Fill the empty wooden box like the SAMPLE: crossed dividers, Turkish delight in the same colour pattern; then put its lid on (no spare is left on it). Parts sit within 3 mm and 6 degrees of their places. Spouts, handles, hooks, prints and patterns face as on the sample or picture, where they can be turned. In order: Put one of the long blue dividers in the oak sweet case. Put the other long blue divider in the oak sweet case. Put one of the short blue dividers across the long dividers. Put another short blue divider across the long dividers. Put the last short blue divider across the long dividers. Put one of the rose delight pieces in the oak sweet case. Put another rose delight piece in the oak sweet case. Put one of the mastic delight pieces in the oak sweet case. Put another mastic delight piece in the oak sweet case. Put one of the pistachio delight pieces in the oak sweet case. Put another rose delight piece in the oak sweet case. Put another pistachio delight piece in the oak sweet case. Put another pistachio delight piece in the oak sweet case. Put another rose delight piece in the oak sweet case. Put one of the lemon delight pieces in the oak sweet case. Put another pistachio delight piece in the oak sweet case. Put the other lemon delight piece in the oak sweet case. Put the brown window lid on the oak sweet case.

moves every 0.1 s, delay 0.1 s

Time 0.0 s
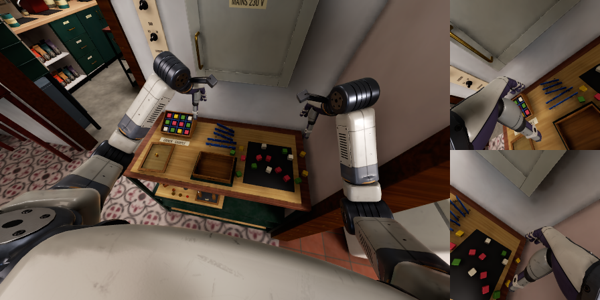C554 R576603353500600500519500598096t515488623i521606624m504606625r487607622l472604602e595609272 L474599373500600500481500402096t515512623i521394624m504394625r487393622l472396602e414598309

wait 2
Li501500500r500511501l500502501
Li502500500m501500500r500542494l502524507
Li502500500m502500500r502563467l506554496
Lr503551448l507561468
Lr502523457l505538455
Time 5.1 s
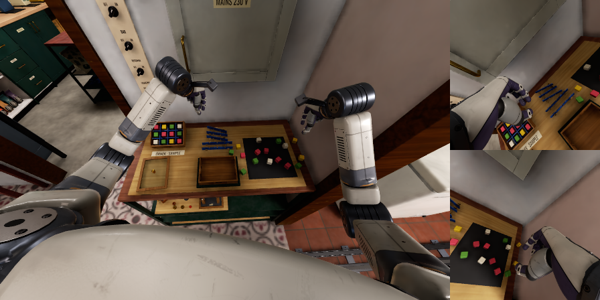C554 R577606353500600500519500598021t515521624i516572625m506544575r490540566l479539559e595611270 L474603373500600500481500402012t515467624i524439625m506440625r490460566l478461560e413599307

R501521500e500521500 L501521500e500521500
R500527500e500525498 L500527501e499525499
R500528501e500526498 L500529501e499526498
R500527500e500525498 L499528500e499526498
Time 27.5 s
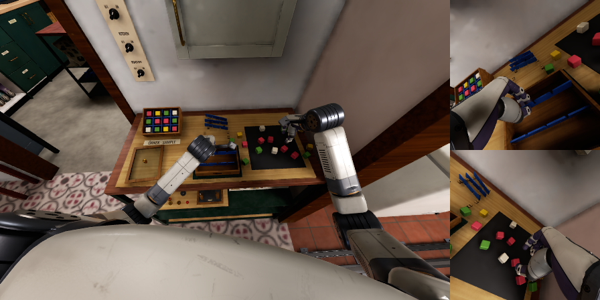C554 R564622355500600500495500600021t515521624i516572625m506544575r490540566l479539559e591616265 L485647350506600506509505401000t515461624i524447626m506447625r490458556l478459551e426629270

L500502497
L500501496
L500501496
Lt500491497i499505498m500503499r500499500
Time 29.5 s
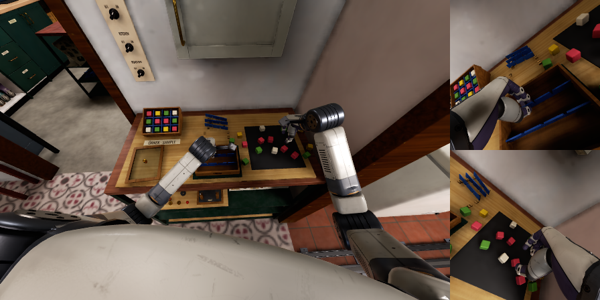C554 R564622355500600500495500600021t515521624i516572625m506544575r490540566l479539559e591616265 L485651349505600502509502400000t515461624i524447625m507446625r490457556l478459551e427629270

Lt500498499i500501499m500501499
Lt500501500i500499500m500499500
Lt500503500i500497500m500496500
Lt500505500i500495500m500495500
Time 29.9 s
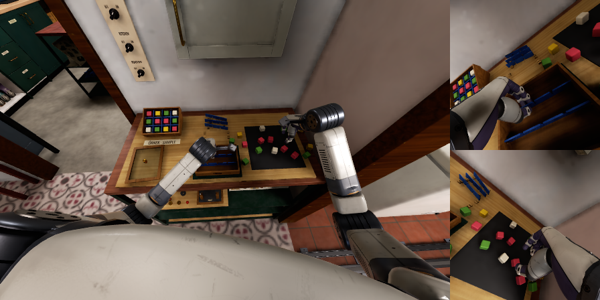C554 R564622355500600500495500600021t515521624i516572625m506544575r490540566l479539559e591616265 L485651349505600502509502400002t515463624i524446625m507445625r490457556l478459551e426630269

Lt500506500i500493500m500494500r500502503l500500503
Lt500503500r500503504l500501503
Lr500502506l501502506
Ll500501504
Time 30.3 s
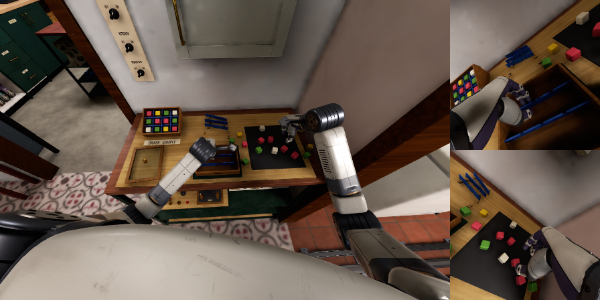C554 R564622355500600500495500600021t515521624i516572625m506544575r490540566l479539559e591616265 L485651349505600502509502400013t515467624i524439625m507439625r490460560l478460554e426630269

Ll500500503
Lr500500502l500500502
Lr500500502
Lr500500502
Lr500500502l501500501
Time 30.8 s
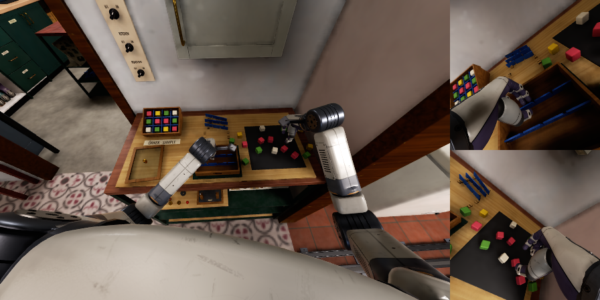C554 R564622355500600500495500600021t515521624i516572625m506544575r490540566l479539559e591616265 L485651349505600502509502400013t515467624i524439625m507439625r490460565l478460558e426630269

L500496500
L500489500
L500479506
L501471516500501500500l500501501
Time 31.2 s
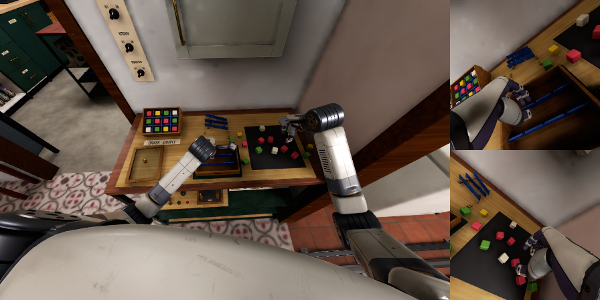C554 R564622355500600500495500600021t515521624i516572625m506544575r490540566l479539559e591616265 L485647350505600502509502400013t515467624i524439625m507439625r490460566l479460559e427629271

L502473531500504501500e506489534
L502482547501508501500e505484539
L502492559502510501500e504481540
L502497563503511501500
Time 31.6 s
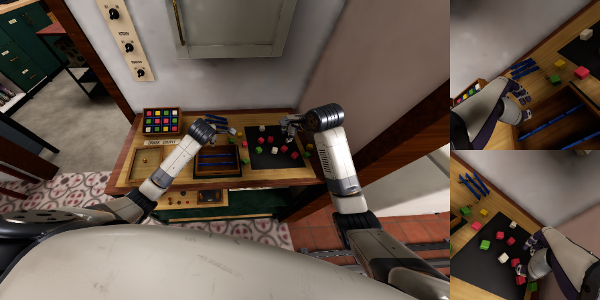C554 R564622355500600500495500600021t515521624i516572625m506544575r490540566l479539559e591616265 L485640366504600503500503400013t515467624i524439625m507439625r490460566l479461560e429624285

L503500563503511501500
L503502563503512501500
L503506559503511501500
L502511551503511501500
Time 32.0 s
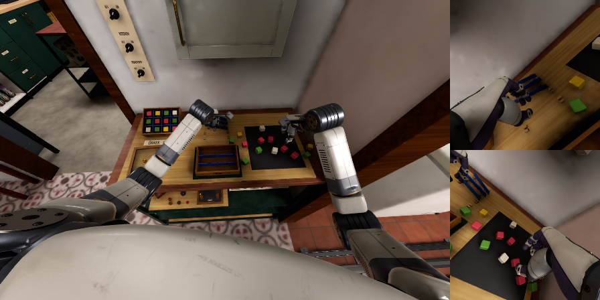C554 R564622355500600500495500600021t515521624i516572625m506544575r490540566l479539559e591616265 L486640390502600505485505401013t515467624i524439625m507439625r490460566l479461560e433615299

L502514536503508501500
L501516518502505501500
L501513504
L500507499
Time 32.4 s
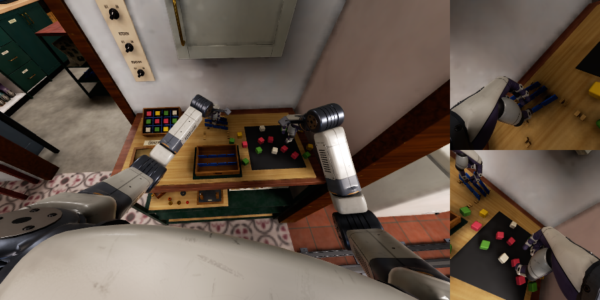C554 R564622355500600500495500600021t515521624i516572625m506544575r490540566l479539559e591616265 L487646400502600507477507403013t515467624i524439625m507439625r490460566l479461560e436612304

hold
hold
hold
hold
hold
